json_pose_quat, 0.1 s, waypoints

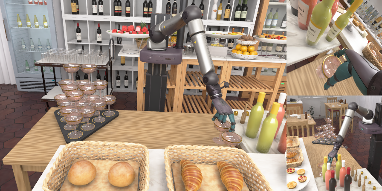R 542 408 103, 0 -1 -100, 76 64 -1, 96, tips 15 -12 123, 24 106 124, 6 106 125, -10 40 66, -21 39 60. Base. Camera 1530 151 639, -91 -14 -39, -17 98 4
{"arm": {"position": [0.542, 0.408, 0.103], "rotation": [0.001, -0.421, -0.907, 0.003], "gripper": 0.096, "thumb": [0.015, -0.012, 0.123], "index": [0.024, 0.106, 0.124], "middle": [0.006, 0.106, 0.125], "ring": [-0.010, 0.040, 0.066], "little": [-0.021, 0.039, 0.060]}, "base": [0.000, 0.000, 0.000]}

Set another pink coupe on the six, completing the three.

{"arm": {"position": [0.542, 0.408, 0.096], "rotation": [0.000, -0.422, -0.907, 0.003], "index": [0.024, 0.107, 0.124], "middle": [0.006, 0.107, 0.126], "little": [-0.021, 0.039, 0.059]}}
